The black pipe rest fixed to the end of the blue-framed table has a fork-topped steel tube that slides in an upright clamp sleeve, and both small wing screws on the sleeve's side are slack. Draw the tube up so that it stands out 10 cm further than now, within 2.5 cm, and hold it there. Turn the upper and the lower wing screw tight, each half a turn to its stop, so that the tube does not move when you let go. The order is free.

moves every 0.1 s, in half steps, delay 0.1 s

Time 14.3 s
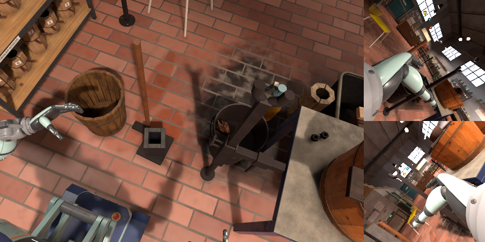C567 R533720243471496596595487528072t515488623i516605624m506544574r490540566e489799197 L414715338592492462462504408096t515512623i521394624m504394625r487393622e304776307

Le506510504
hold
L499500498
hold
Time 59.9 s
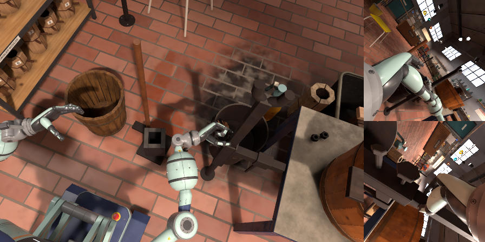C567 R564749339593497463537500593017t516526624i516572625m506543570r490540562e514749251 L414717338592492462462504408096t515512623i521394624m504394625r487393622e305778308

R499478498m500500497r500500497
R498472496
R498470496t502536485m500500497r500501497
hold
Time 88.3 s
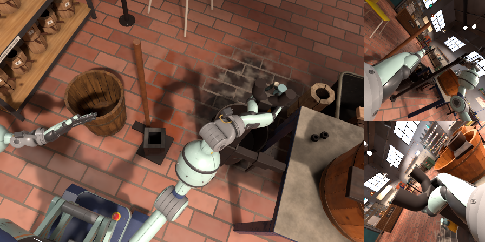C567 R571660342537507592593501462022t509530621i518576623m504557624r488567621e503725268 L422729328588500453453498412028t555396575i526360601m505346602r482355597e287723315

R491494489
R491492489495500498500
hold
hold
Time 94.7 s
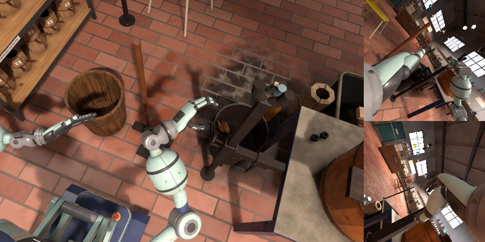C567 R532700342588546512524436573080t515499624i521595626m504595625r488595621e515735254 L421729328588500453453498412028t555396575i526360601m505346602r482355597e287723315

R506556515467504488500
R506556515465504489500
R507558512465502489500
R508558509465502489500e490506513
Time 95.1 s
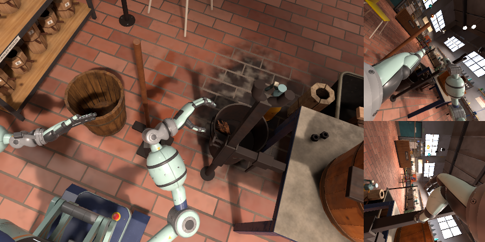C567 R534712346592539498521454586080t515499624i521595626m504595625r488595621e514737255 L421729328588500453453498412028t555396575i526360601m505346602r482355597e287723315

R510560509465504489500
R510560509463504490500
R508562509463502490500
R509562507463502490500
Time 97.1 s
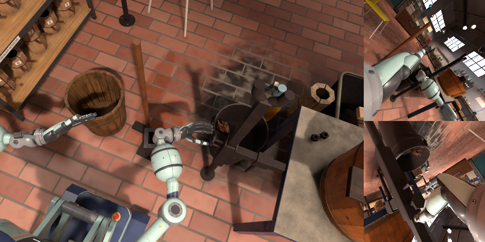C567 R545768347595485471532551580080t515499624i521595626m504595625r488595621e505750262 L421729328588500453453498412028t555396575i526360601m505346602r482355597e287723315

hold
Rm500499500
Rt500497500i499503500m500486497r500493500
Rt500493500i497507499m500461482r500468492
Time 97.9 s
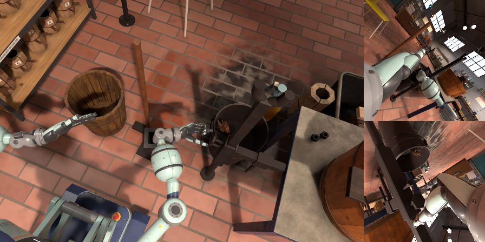C567 R545768347595485471532551580072t515488623i516605624m506546585r489542583e505750262 L421729328588500453453498412028t555396575i526360601m505346602r482355597e287723315

Rm500498493
Rm500500495r500500496
Rr500500498
hold
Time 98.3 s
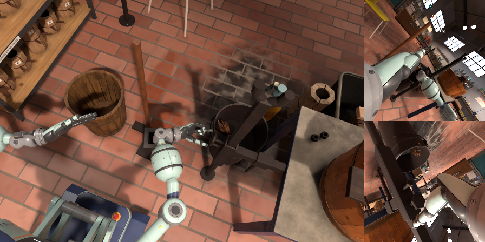C567 R545768347595485471532551580072t515488623i516605624m506543575r490540567e505750262 L421729328588500453453498412028t555396575i526360601m505346602r482355597e287723315

hold
hold
hold
hold
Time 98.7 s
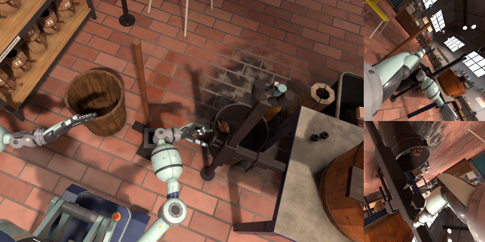C567 R545768347595485471532551580072t515488623i516605624m506544575r490540566e505750262 L421729328588500453453498412028t555396575i526360601m505346602r482355597e287723315

hold
hold
hold
hold
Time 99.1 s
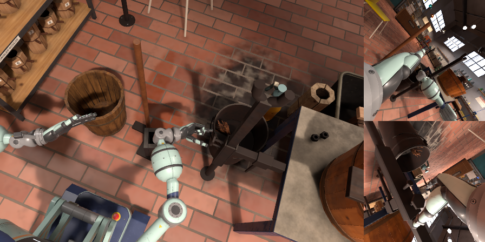C567 R545768347595485471532551580072t515488623i516605624m506544575r490540566e505750262 L421729328588500453453498412028t555396575i526360601m505346602r482355597e287723315

hold
hold
hold
hold
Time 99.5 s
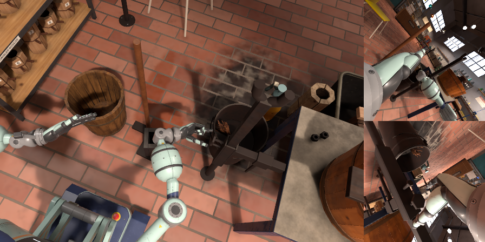C567 R545768347595485471532551580072t515488623i516605624m506544575r490540566e505750262 L421729328588500453453498412028t555396575i526360601m505346602r482355597e287723315

hold
hold
hold
hold
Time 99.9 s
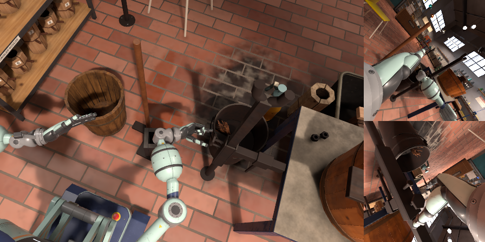C567 R545768347595485471532551580072t515488623i516605624m506544575r490540566e505750262 L421729328588500453453498412028t555396575i526360601m505346602r482355597e287723315

hold
hold
hold
hold
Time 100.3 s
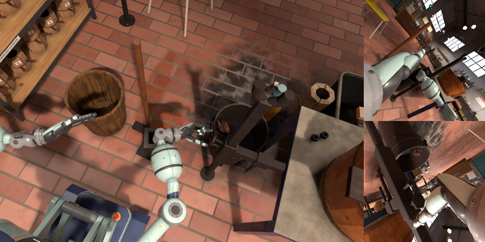C567 R545768347595485471532551580072t515488623i516605624m506544575r490540566e505750262 L421729328588500453453498412028t555396575i526360601m505346602r482355597e287723315

hold
hold
hold
hold
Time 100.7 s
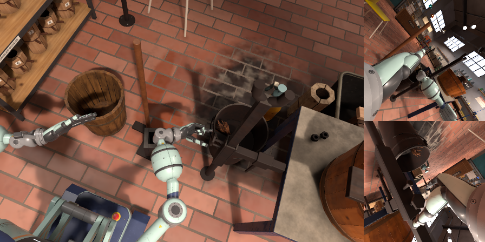C567 R545768347595485471532551580072t515488623i516605624m506544575r490540566e505750262 L421729328588500453453498412028t555396575i526360601m505346602r482355597e287723315

hold
hold
hold
hold
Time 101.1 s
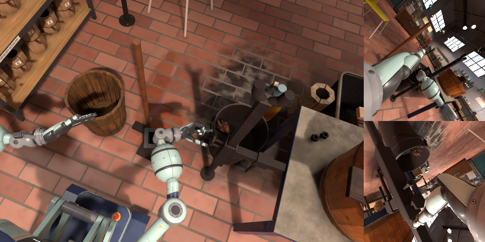C567 R545768347595485471532551580072t515488623i516605624m506544575r490540566e505750262 L421729328588500453453498412028t555396575i526360601m505346602r482355597e287723315

hold
hold
R507498495t500506502i499494502
R514498492t500510502i499490502
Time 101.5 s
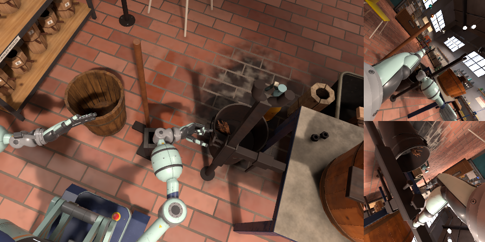C567 R545768347595485471532551580072t515488623i516605624m506544575r490540566e505750262 L421729328588500453453498412028t555396575i526360601m505346602r482355597e287723315

R517498489t500512501i499487501
R515498489t500512500i500488500
R514498492t500510499i500491499
R512498493t500509500i500496500
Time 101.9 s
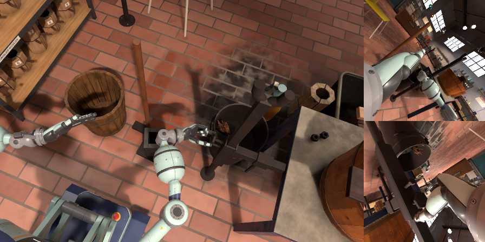C567 R549768346595485471532551580050t515502624i515590625m506544575r490540566e507750260 L421729328588500453453498412028t555396575i526360601m505346602r482355597e287723315

R508498492t500505500i500495500
Ri500498500
Rt501509500i501489500m500500498r500500498
Rt500501500i500499500m500500499r500500499
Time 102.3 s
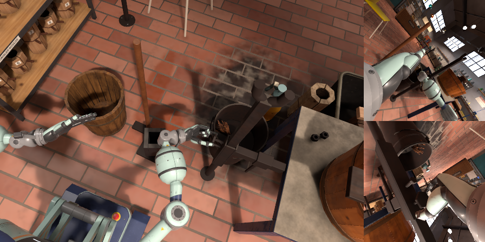C567 R550768345595485471532551580041t515508624i515585625m506544574r490540566e507750259 L421729328588500453453498412028t555396575i526360601m505346602r482355597e287723315

Rt500505500i500494500
Rt500497500i500504500m500500501r500500501
Rt499500500i500498500
Rt500503500i500496500
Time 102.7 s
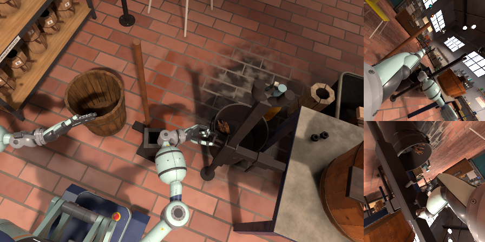C567 R550768345595485471532551580035t515512624i515581625m506543574r490540566e507750259 L421729328588500453453498412028t555396575i526360601m505346602r482355597e287723315

Ri500495500
Rt500505500i500499500
Rt500504500i500501500
Rt500504500
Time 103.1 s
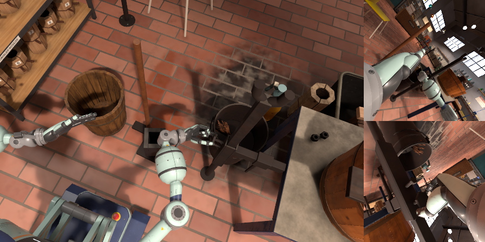C567 R550768345595485471532551580031t515516624i515579625m506544574r490540566e507750259 L421729328588500453453498412028t555396575i526360601m505346602r482355597e287723315

Rt500504500
Rt500504500
Rt500504500
Rt500504500
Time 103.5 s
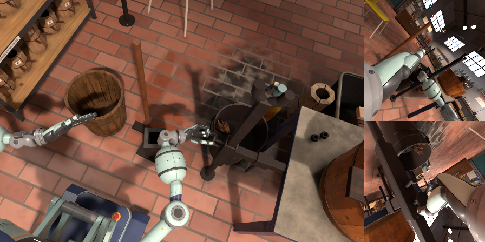C567 R550768345595485471532551580026t515520625i515580625m506544574r490540566e507750259 L421729328588500453453498412028t555396575i526360601m505346602r482355597e287723315

Rt500501500
Rt500510498i501488499m500500499r500500499
Rt501522494i502477496m500500497r500500497
Rt503531490i504468492
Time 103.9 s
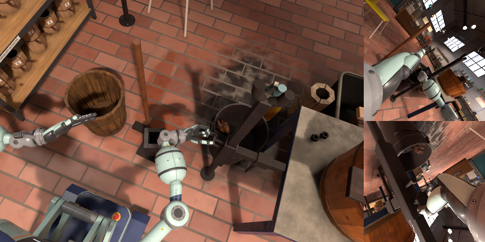C567 R550768345595485471532551580024t515522624i515578625m506544574r490540566e507750259 L421729328588500453453498412028t555396575i526360601m505346602r482355597e287723315

R499498498503500501500m500500497r500500497
R499498498514502498500t503531489i503468491m500500497r500500497
R499498498530504494500m500500497
R499496498538504493500t504531489m500500497r500500497
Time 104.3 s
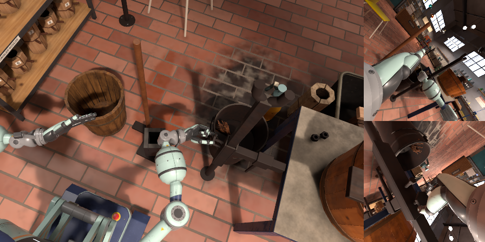C567 R550768345594487469533545583022t514523624i515577625m506544570r490540562e507750259 L421729328588500453453498412028t555396575i526360601m505346602r482355597e287723315

R500494500538504493500m500500497r500501497
R500494500538504493500
R499494498540502492500i505469491m500500497r500501497e486510513
R501494497540502492500
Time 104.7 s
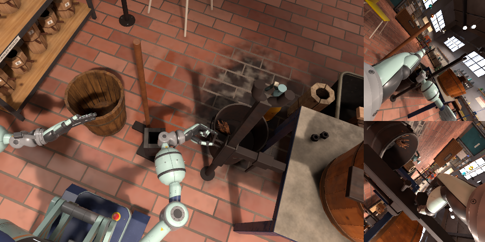C567 R550768345593492464537520591022t516523624i514576625m506544566r490541558e507753259 L421729328588500453453498412028t555396575i526360601m505346602r482355597e287723315

R501494497538502493500
R501494497538502493500t501532489m500501498r500501499
R501494497540500492500
R501494497540500492500
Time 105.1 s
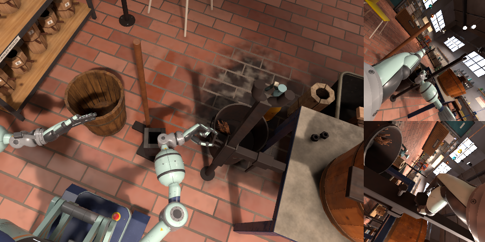C567 R550768345593499462538493592023t516522624i514576625m506544564r490542556e506755259 L421729328588500453453498412028t555396575i526360601m505346602r482355597e287723315

R500492496540498492500
R500492496540498492500
R500492496540498492500
R500492496538498493500
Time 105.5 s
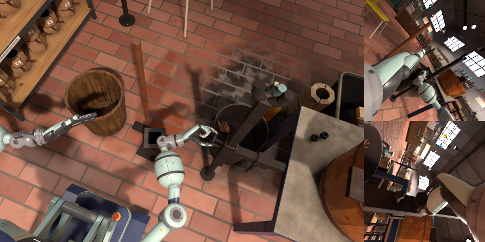C567 R550768345593505464535466587023t515522624i514576625m506545563r490542556e506757258 L421729328588500453453498412028t555396575i526360601m505346602r482355597e287723315

R500492496538496493500
R500492496540496492500
R500492496539496490500e481506517
R500492496539496490500
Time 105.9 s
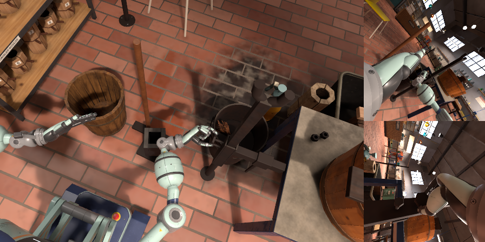C567 R550768345595510470531442575023t514522624i514576625m506545563r490542556e504760258 L421729328588500453453498412028t555396575i526360601m505346602r482355597e287723315

R501490493539494490500
R501492493539494490500i504472492r500501500
R501492493539494490500
R501492493538494488500
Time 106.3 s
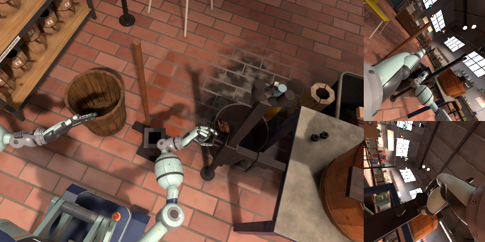C567 R550768345597512477523422558024t514521624i514575625m506545563r490543556e503762258 L421729328588500453453498412028t555396575i526360601m505346602r482355597e287723315

R501492491538492488500
R501492491538492488500
R501492491538492486500
R501492491538494486500
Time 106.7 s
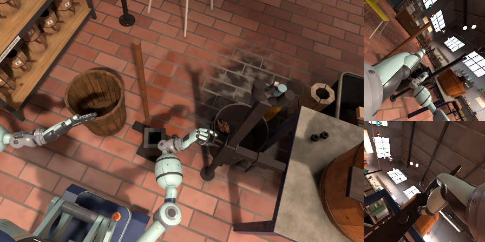C567 R550768345599510486515408536024t514521624i514575625m506545563r490543556e501764259 L421729328588500453453498412028t555396575i526360601m505346602r482355597e287723315

R501492491536494487500
R501492491522496491500
hold
R501490491
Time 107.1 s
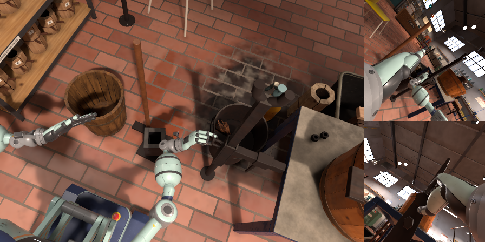C567 R550768345600506492507402518024t514521624i514575625m506545563r490543556e497766262 L421729328588500453453498412028t555396575i526360601m505346602r482355597e287723315

R501490491502500499500
hold
hold
Rt503526493i503479495
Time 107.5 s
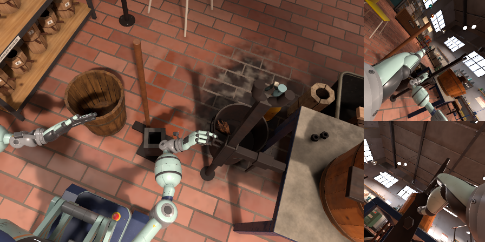C567 R550768345600506493507402518024t514521624i514575625m506545563r490543556e497766262 L422729328588500453453498412028t555396575i526360601m505346602r482355597e287723315

Rt501509499i501493499
Rt500499500i500501500
hold
Rt499501499i499502500
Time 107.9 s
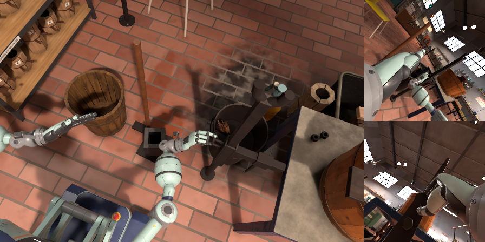C567 R550768345600506492507402517027t515518625i515575625m506545563r490543556e497766262 L421729328588500453453498412028t555396575i526360601m505346602r482355597e287723315

Rt500501500
Rt500500499i500503500
Rt500495499i501507500m500499503r500499503
Rt500491499i501510500m500499507r500499505
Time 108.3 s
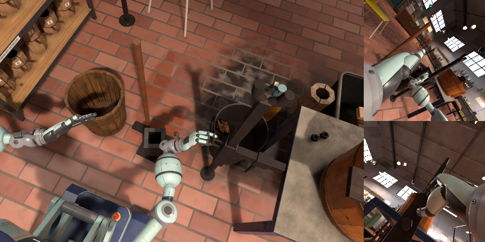C567 R550768344600506492507402517030t514516624i514578625m506545563r490543556e497766261 L421729328588500453453498412028t555396575i526360601m505346602r482355597e287723315

Rt500489500i500510500m500498507r500499505
Rt500494500i500505500m500500506r500499505
Rm500500505r500499504
R495498498t501501500i501499500r500498504
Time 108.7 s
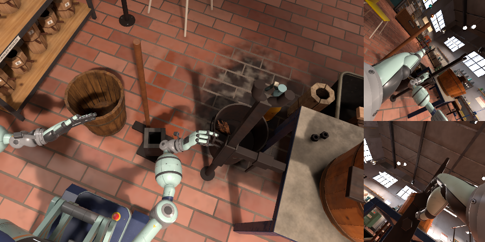C567 R550767344600506492507402517044t514506624i515588625m506543571r490542562e497766261 L421729328588500453453498412028t555396575i526360601m505346602r482355597e287723315

R484498503i500499500r500499503
R473494507498500501500
R475486506488502503500
R483476505478504505500
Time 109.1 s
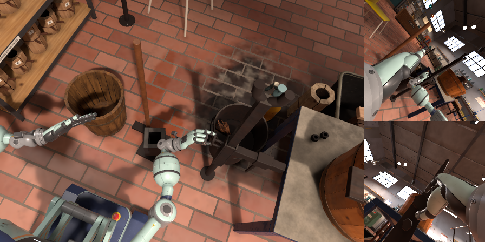C567 R547767346599506492507402519043t515507624i515587625m506543574r490540566e496766262 L421729328588500453453498412028t555396575i526360601m505346602r482355597e287723315

R490468502470504506500
R491464504466506506500e513476501
R493462503462506507500
R494462502462506507500
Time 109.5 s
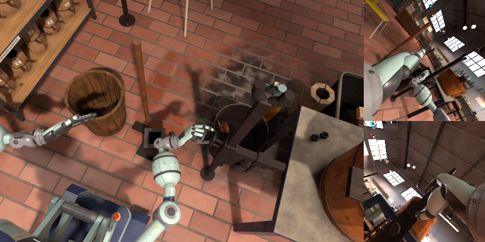C567 R545761347599507486512409540043t515507624i515587625m506543574r490540566e500763260 L421729328588500453453498412028t555396575i526360601m505346602r482355597e287724315

R497462499463506509500
R502464499463506509500
R511464495462506507500
R518470492462506507500
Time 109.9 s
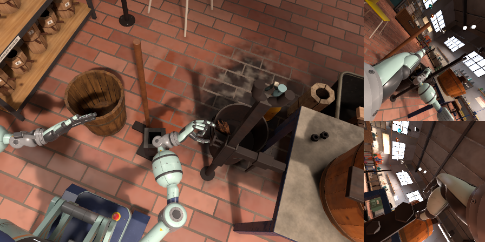C567 R545754347598508479519424562043t515507624i515587625m506543574r490540566e505757258 L421729328588500453453498412028t555396575i526360601m505346602r482355597e287724315

R528476488465506509500
R529482488465506509500
R531488485462506507500
R531490485462504507500
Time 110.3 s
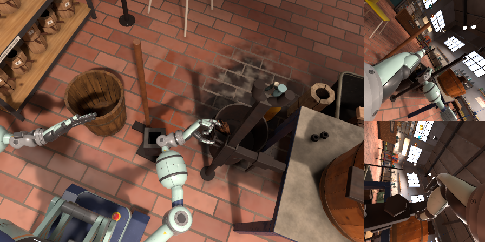C567 R550750345596506473526445579043t515507624i515587625m506543574r490540566e510753255 L421729328588500453453498412028t555396575i526360601m505346602r482355597e287724315

R531494485463504509500e508480499
R531496485463506509500
R532496484464506507500
R532498484464506507500
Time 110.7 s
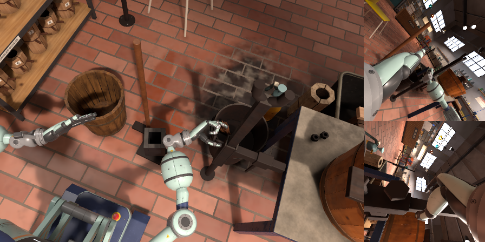C567 R557749342595502467532470590043t515507624i515587625m506543574r490540566e513748253 L421729328588500453453498412028t555396575i526360601m505346602r482355597e287724315

R531498485466506508500
R525500487469504509500
R519500490476504506500
R515500489482504503500
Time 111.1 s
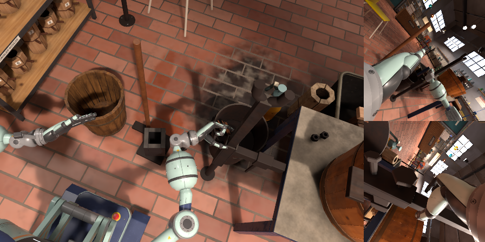C567 R563750340593498464536494593043t515507624i515587625m506543574r490540566e515746251 L421729328588500453453498412028t555396575i526360601m505346602r482355597e287724315

R507498495490502502500
hold
hold
hold
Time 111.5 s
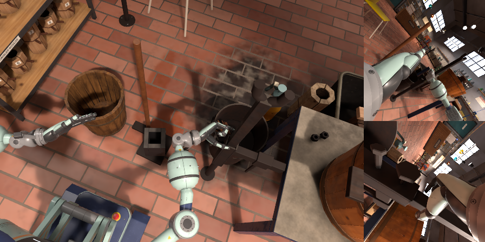C567 R565749339593496462538500593043t515507624i515587625m506543574r490540566e515745251 L421729328588500453453498412028t555396575i526360601m505346602r482355597e287723315

Rt500504500i501495500
Rt500506500i501494500
Ri500494500
Rt500504500i500494500
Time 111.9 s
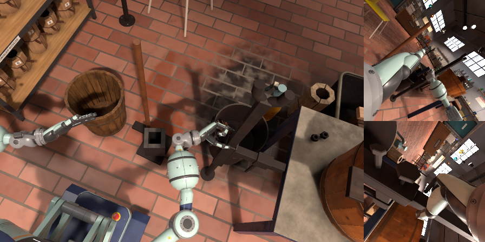C567 R565749339593496462538500593037t515511624i515582625m506543574r490540566e515745251 L421729328588500453453498412028t555396575i526360601m505346602r482355597e287723315

Rt500504500i500495500
R498498496i500495500
Rt500504500i500496500
Rt500503500i500496500
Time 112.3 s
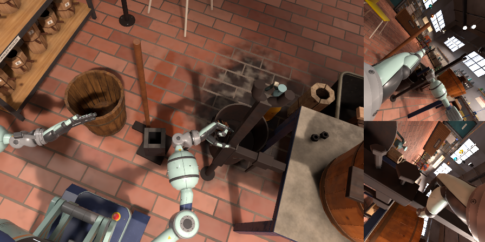C567 R565749339593496462538500593029t515515624i515576625m506543574r490540566e515745251 L421729328588500453453498412028t555396575i526360601m505346602r482355597e287724315

Rt500504500i500496500
Ri500496500
Rt500504500i500501500
Rt500504500
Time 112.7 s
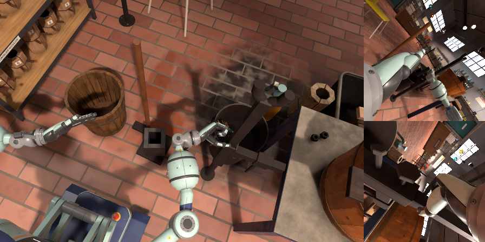C567 R565750339593496462538500593024t515519624i515573625m506543574r490540566e515745251 L421729328588500453453498412028t555396575i526360601m505346602r482355597e287724315

hold
Rt500503500
Rt500503500
hold
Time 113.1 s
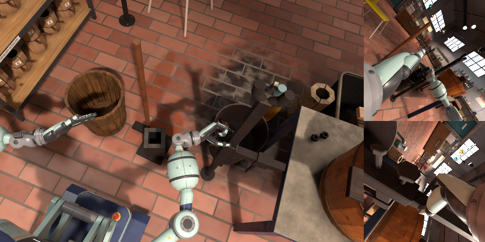C567 R565749339593496462538500593021t516523624i515575625m506543574r490540566e515745251 L421729328588500453453498412028t555396575i526360601m505346602r482355597e287723315

Rt500504499i500494499
Rt501518496i502480496m500500498r500500498
Rt503531489i504468490m500500497r500500497
Rt503535486i505466487m500500497
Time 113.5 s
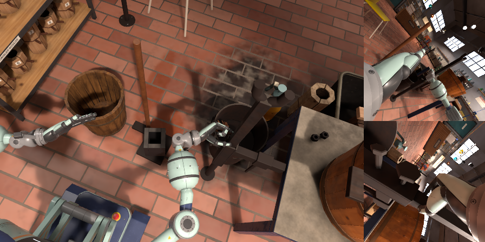C567 R565749339593496462538500593018t515525624i515572625m506543573r490540565e515745251 L421729328588500453453498412028t555396575i526360601m505346602r482355597e287724315

R498496496t503536485i505465486m500500497r500500497
R499492498m500500497r500500497
R499486498m500500497
R499482498m500500497r500500497
